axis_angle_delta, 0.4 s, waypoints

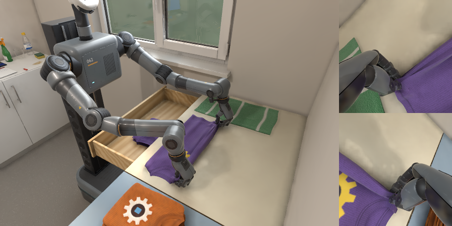R 691 -174 160, -41 1 -91, 91 0 -41, 2, tips 17 37 123, 24 54 126, 6 56 125, -13 54 122. L 687 254 161, -41 -1 -91, -91 -1 41, 0, tips 16 -39 124, 24 -55 125, 6 -56 125, -13 -53 122. Base. Camera 997 -703 911, -45 69 -57, 84 54 -2

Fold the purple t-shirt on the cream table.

right position: 0.0 0.0 0.2; rotation: -0.04 1.00 -0.01 4.2; gripper: 4.2; thumb: 0.0 -1.8 0.0; index: 0.2 2.1 -0.1; middle: 0.0 1.9 -0.1; ring: -0.2 2.0 -0.1
left position: 0.0 0.0 0.2; rotation: -0.01 1.00 0.01 4.7; gripper: 4.2; thumb: 0.1 2.1 -0.1; index: 0.2 -2.0 -0.1; middle: 0.0 -1.9 -0.1; ring: -0.2 -2.1 -0.1
base: 0.0 0.0 0.0
